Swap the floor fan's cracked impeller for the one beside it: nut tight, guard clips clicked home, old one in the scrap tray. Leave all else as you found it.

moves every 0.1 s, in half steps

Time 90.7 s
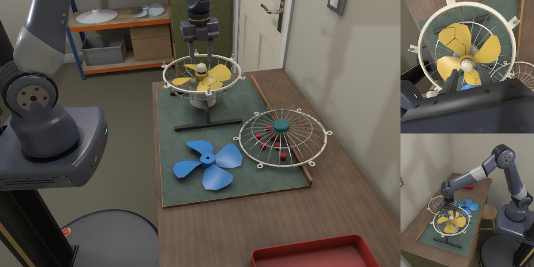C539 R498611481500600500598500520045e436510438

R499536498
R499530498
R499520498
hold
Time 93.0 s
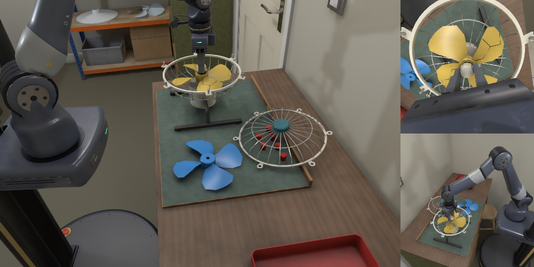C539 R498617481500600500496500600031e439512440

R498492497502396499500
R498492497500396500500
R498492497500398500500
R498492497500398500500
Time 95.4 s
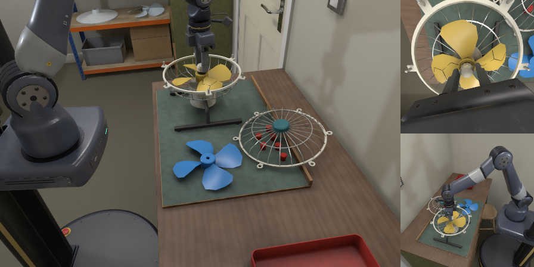C539 R498616481500600500540500408040e439512439

hold
R497502499500504500500
R499504498500518500500
R499504498500536500500
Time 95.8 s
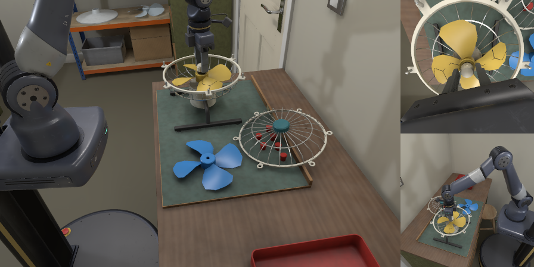C539 R498617481500600500535500406040e439512440

R498502497500566500500
R496500497500592500500
R499498498500604500500
R499498498500606500500
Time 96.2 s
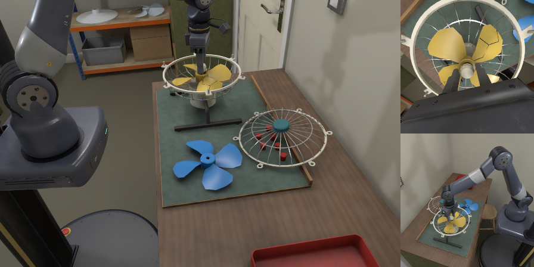C539 R498617481500600500475500403040e439512440

R498498497500606500500
R498498497500606500500
R499498498502606499500
R499498498503608501500
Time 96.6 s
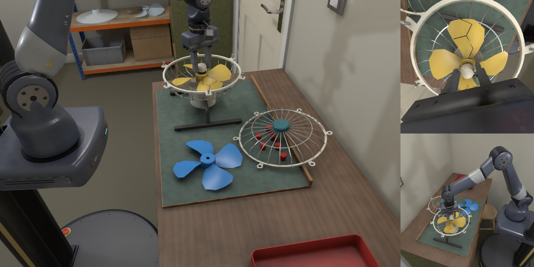C539 R498617481500600500413500450040e439512440

R499498498501606502500
R499498498500606500500
R499498498500606500500
R498498497501606502500
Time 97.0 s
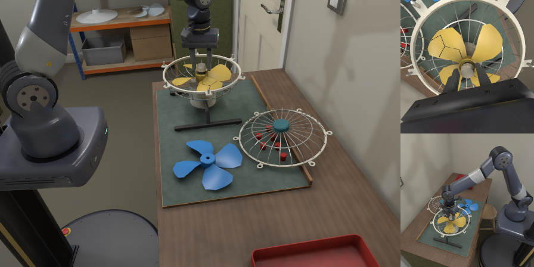C539 R498617481500600500404500527040e439512440

R499498498501606502500
R499498498500606500500
R497498499500606500500
R496500497500606500500
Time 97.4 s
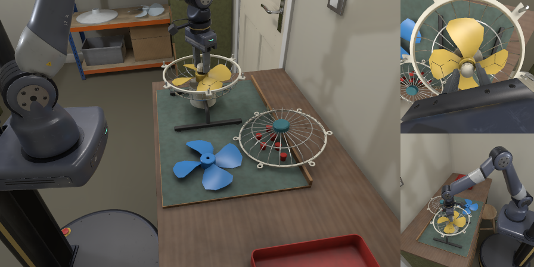C539 R498617481500600500452500588040e439512440

R498498497500606500500
R499498498500606500500
R499498498502606499500
R499500498503606501500
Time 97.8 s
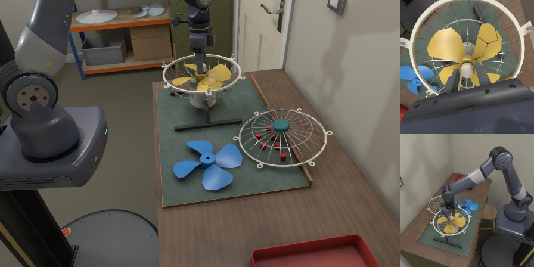C539 R498617481500600500529500596040e439512440

R499498498501606502500
R499498498500606500500
R498498497500606500500
R498498497500608500500
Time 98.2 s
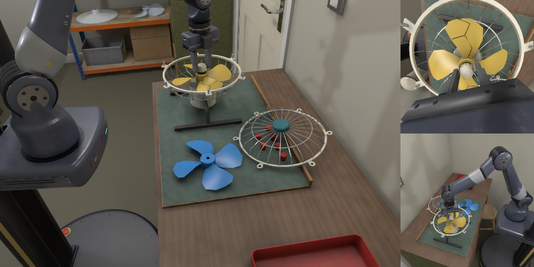C539 R498617481500600500588500547040e439512440

R499498498500608500500
R499498498500606500500
R499498498502606499500
R499498498502604499500
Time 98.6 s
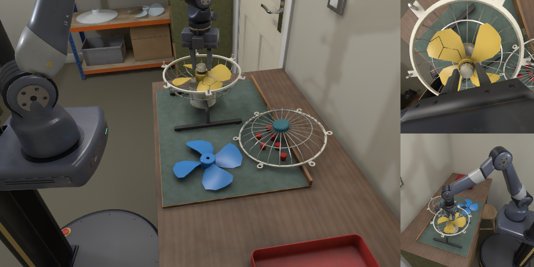C539 R498617481500600500595500470040e439512440

R498498497500582500500
R498498497500556500500
R499500498500528500500
hold
